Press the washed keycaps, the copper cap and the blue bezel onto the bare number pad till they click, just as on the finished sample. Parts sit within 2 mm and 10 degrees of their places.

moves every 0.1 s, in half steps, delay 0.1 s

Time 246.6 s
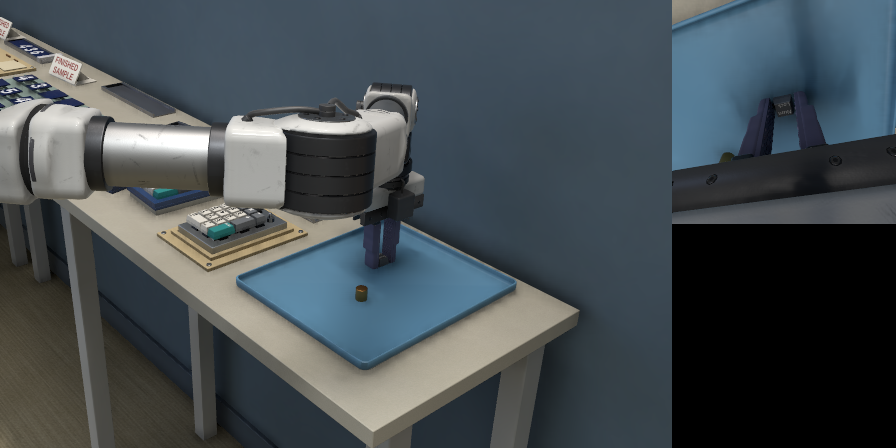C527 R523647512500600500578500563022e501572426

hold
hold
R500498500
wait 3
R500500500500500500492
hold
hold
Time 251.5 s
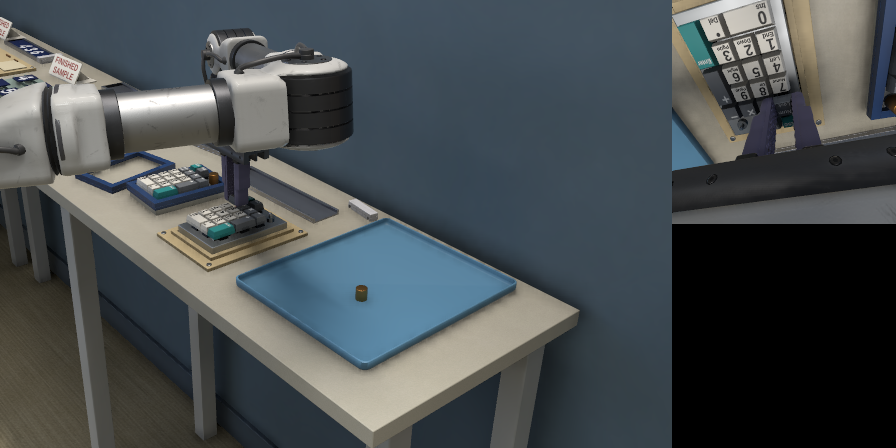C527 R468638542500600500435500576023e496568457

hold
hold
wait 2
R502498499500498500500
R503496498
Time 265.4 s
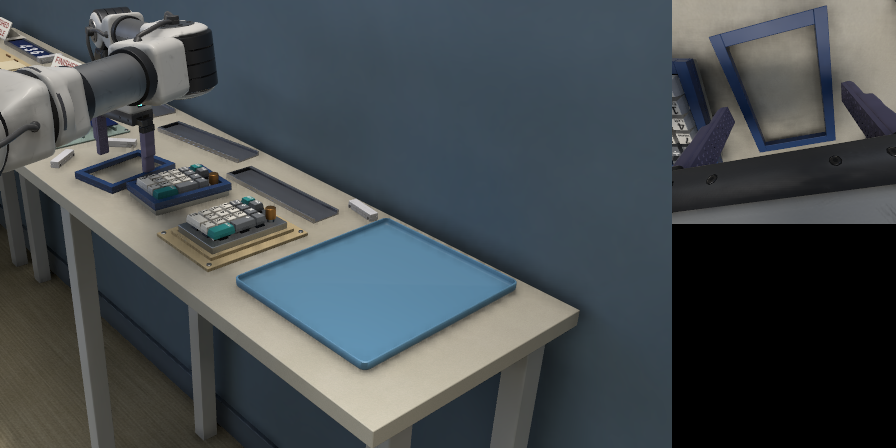C527 R414644589500600500420500560110e454574508

R500512500
hold
hold
hold
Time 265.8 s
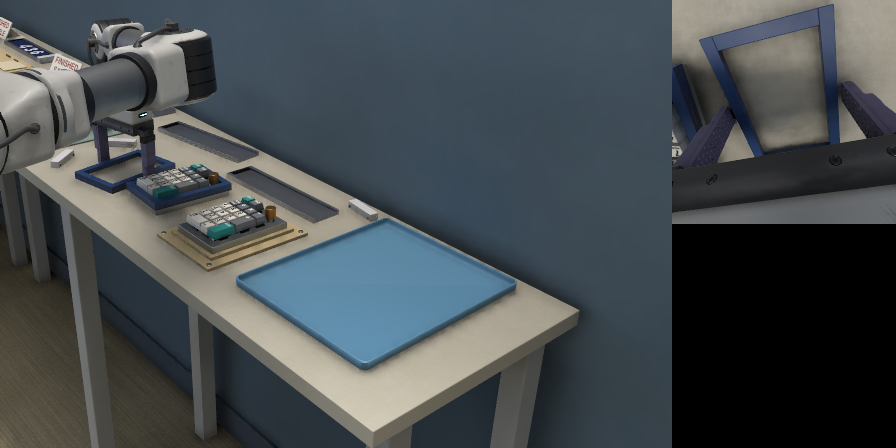C527 R414646589500600500420500560110e454575508

R500500500501500502482
hold
hold
hold
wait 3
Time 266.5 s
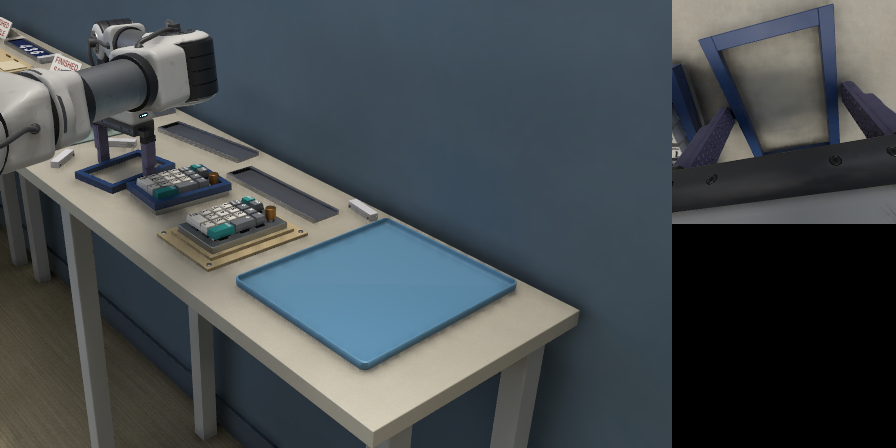C527 R414646589500600501420499560110e454575508

hold
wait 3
R500500500500500500490
R500484500
R500458500
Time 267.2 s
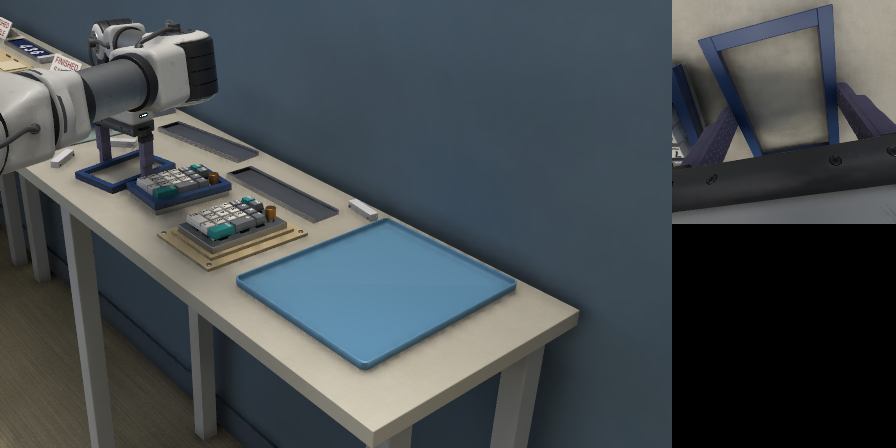C527 R414646589500600501420499560099e454574508

R508434494500502500500
R518428481
R541434458499504498500
R565444430499508498500
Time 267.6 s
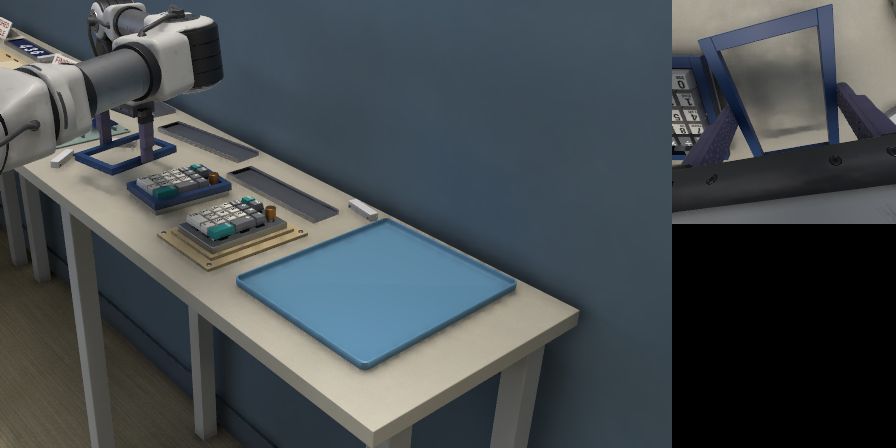C527 R416634586500600501421499561099e460567504

R585460410500510500500
R591480402498510501500
R593496404498510501500e591496405
R591502405498510501500e581502402
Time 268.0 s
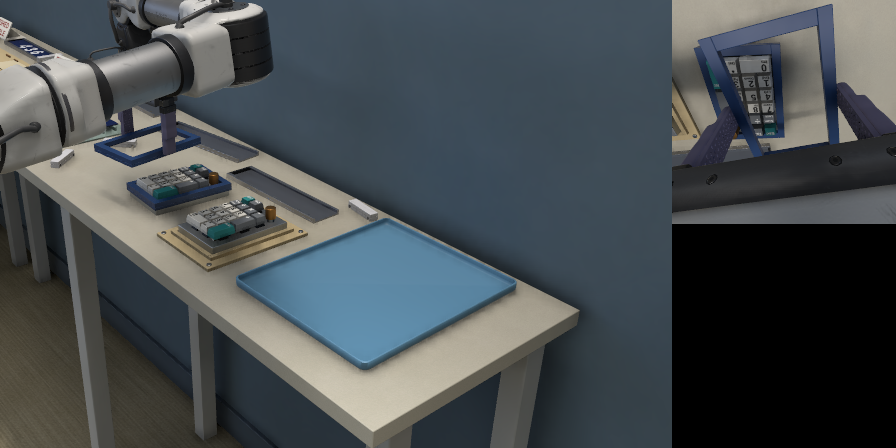C527 R432627569500600501425499566099e479563487

R590504403498510501500
R591502402498510501500
R591508405497510500500
R588518407497510500500
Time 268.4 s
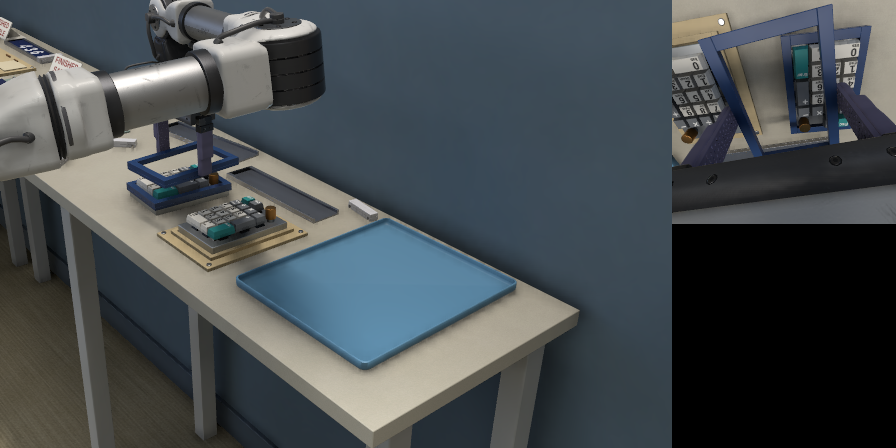C527 R450627550500600501430499571099e493562466

R578526418500508500500
R563528434500506500500
R542524456500506500500
R523516475
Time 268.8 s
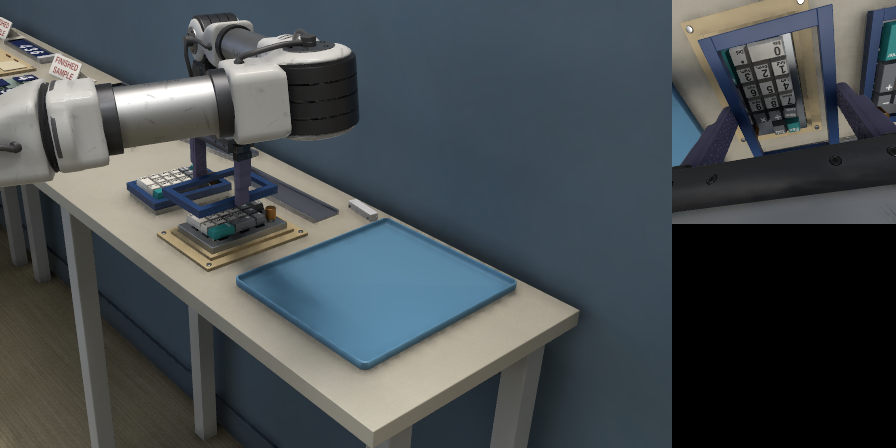C527 R465632535500600501434499575099e498564449

R511508489
hold
R502502499
hold
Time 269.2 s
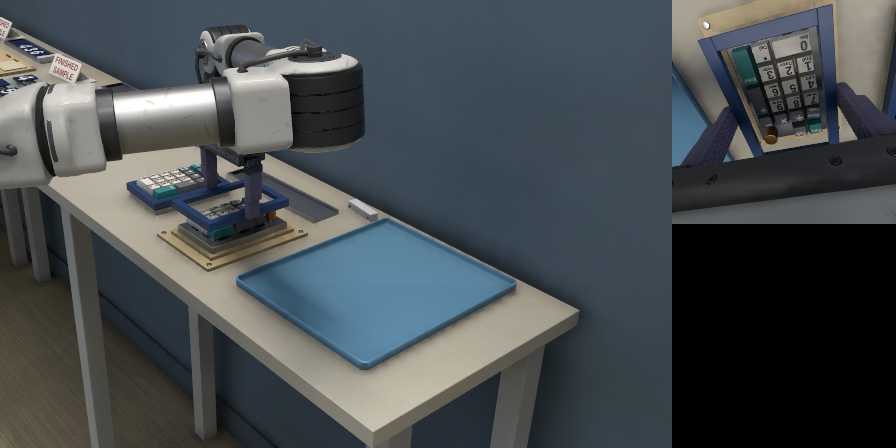C527 R467634532500600501435499576099e499565447

hold
R501502502497500500500
R502508503
R502514503
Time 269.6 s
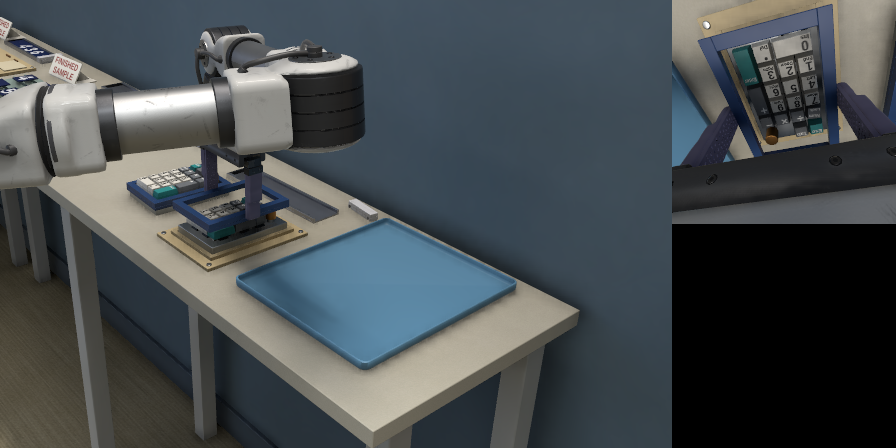C527 R467634532500600500435500576099e499565448

R501520502
R500522500
R500522500
R500516500
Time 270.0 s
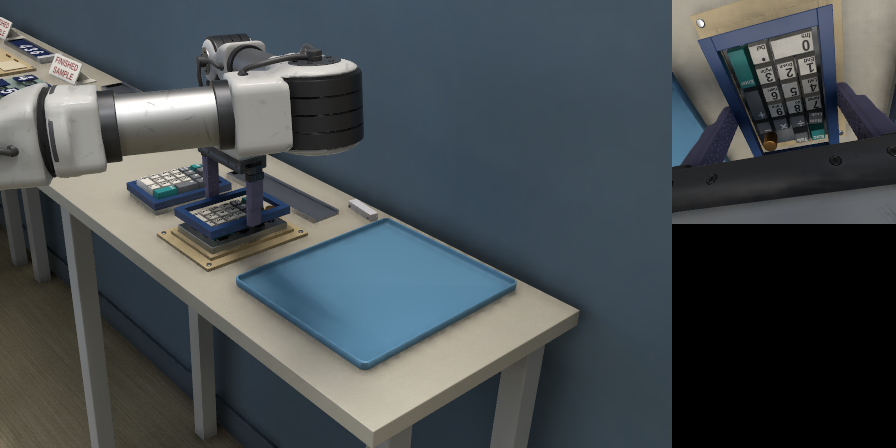C527 R468638533500600500435500576099e499567449

R500510500
hold
hold
hold
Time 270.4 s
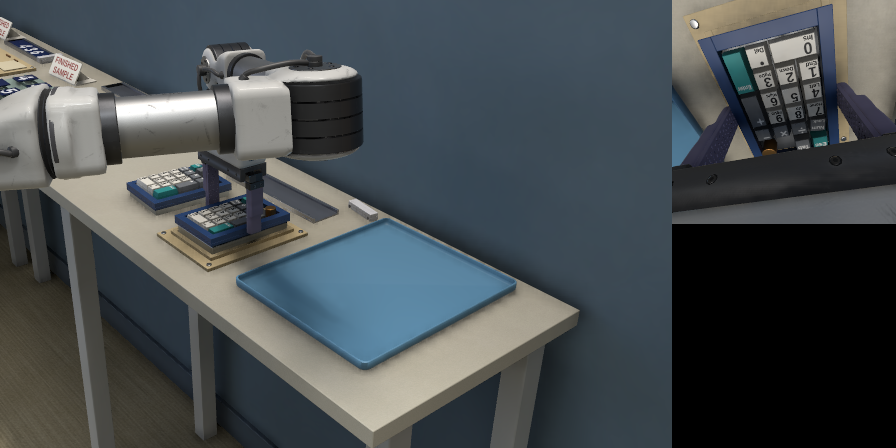C527 R468640533500600500435500576099e499568449

R501504502
R501510502
R500514500501498502500
R500518500
R500522500500500497500
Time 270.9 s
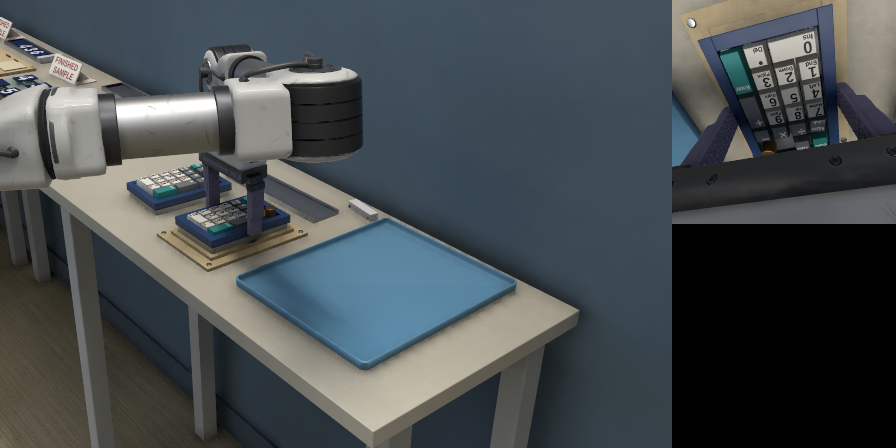C527 R468641533498600500434499575099e499569448

R500520500
R500526500
R500528500
hold
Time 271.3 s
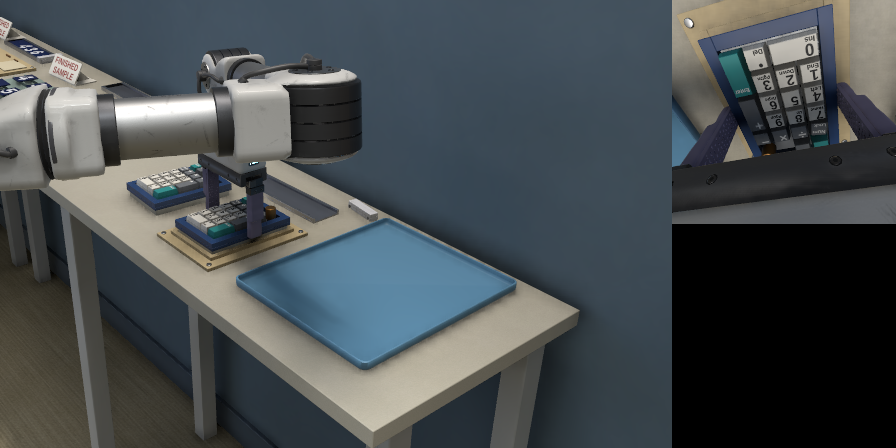C527 R468642533500600501434499575099e499569449

hold
R500516500
R500506500
R500504500
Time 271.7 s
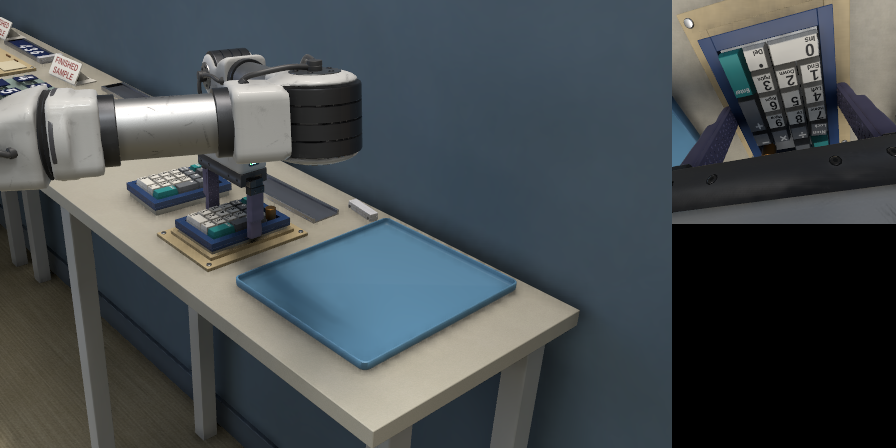C527 R468642533500600501434499575099e499569448

hold
hold
R500500500500500500500
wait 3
R500500500500500500511
hold
hold
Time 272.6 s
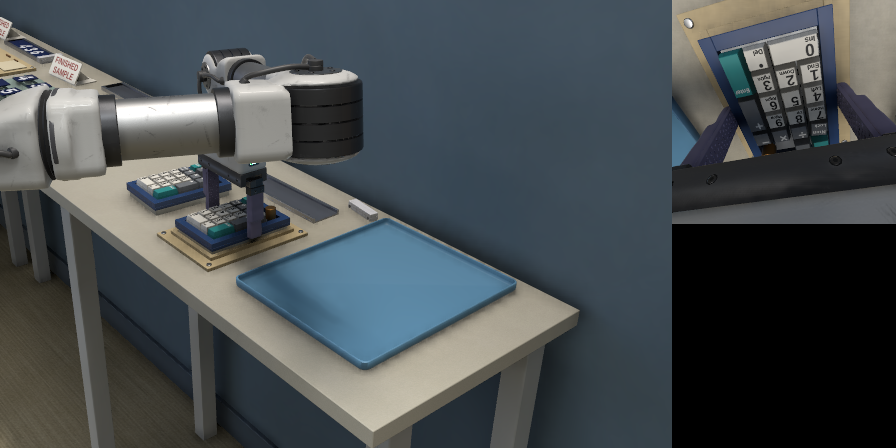C527 R468642533500600501434499575099e499568448

hold
hold
hold
R500494500
R500478500
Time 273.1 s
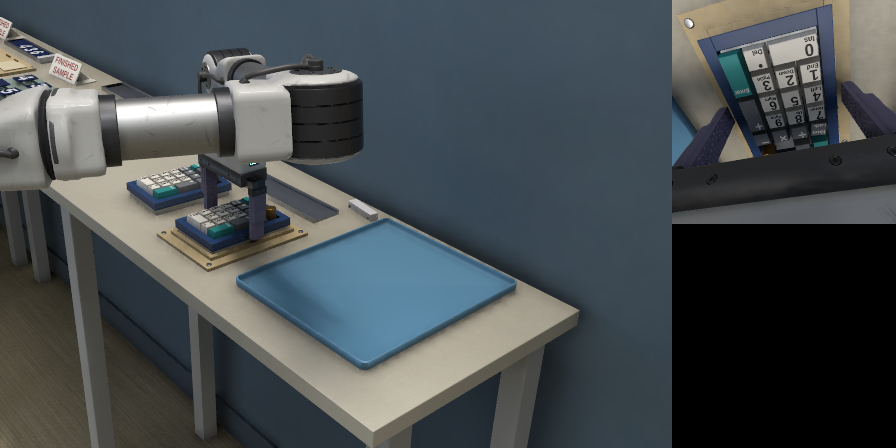C527 R468642533500600501434499575110e499568448

R498454497
R489428489
R478412481
R476408478
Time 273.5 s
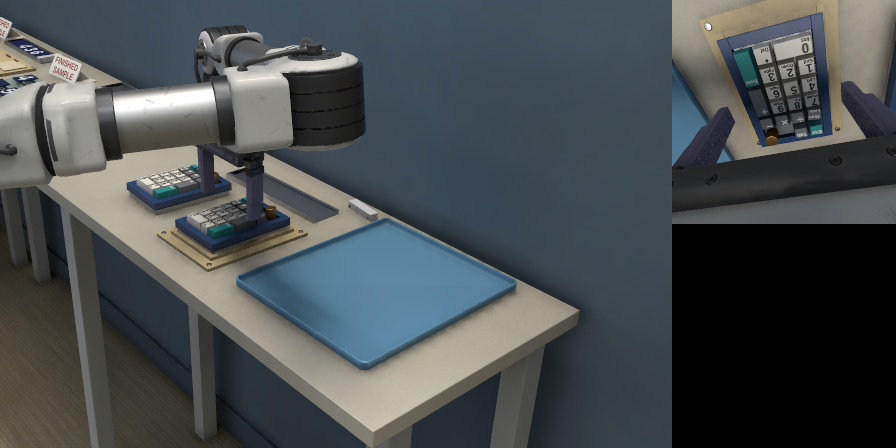C527 R466629531500600501434499575110e499561446

R477416480497500500500
R482434483
R486452488
R491470492
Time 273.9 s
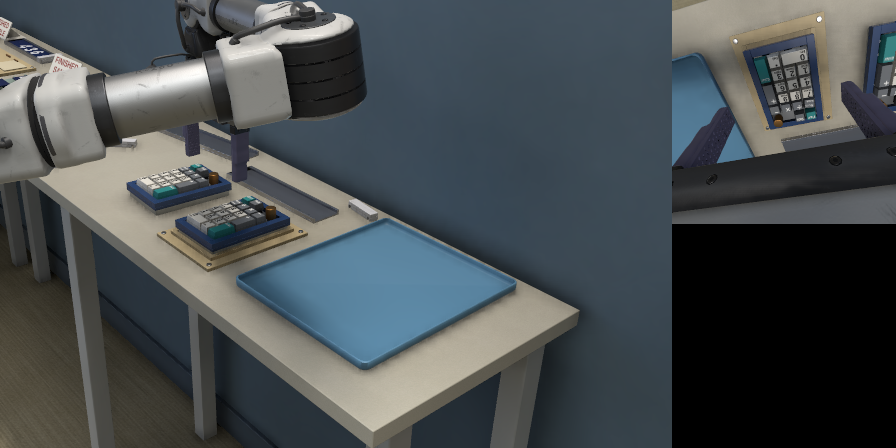C527 R462615528500600500434500575110e498554444

R496484495
R499494498
hold
hold
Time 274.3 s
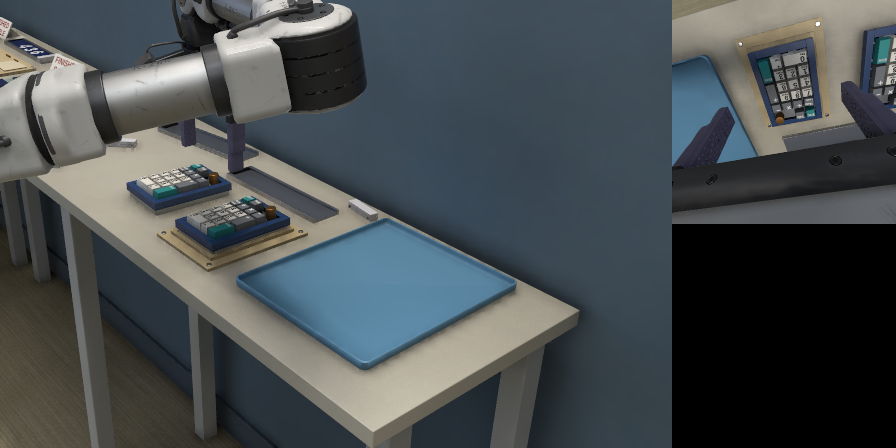C527 R461613527500600500434500575110e498553444

hold
hold
hold
hold
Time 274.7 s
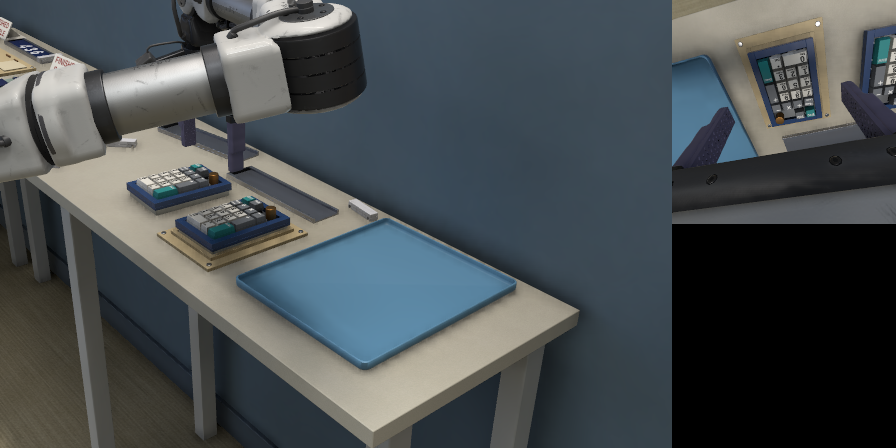C527 R461613527500600500434500575110e498553444

hold
hold
hold
hold
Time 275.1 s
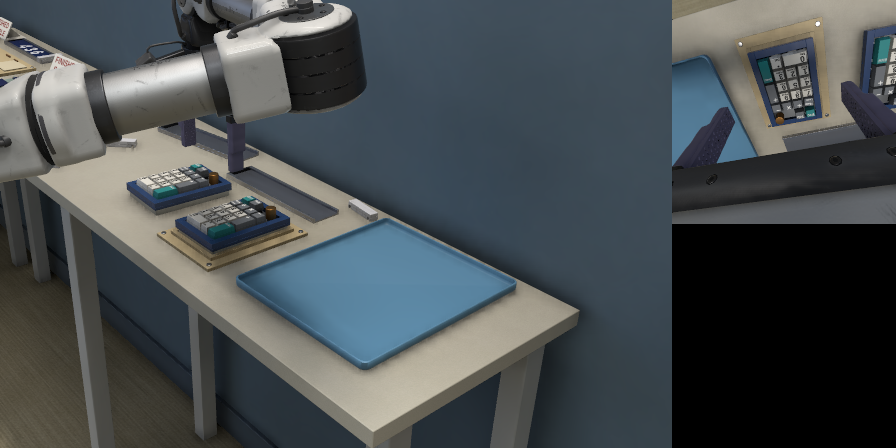C527 R461613527500600500434500575110e498553444

done
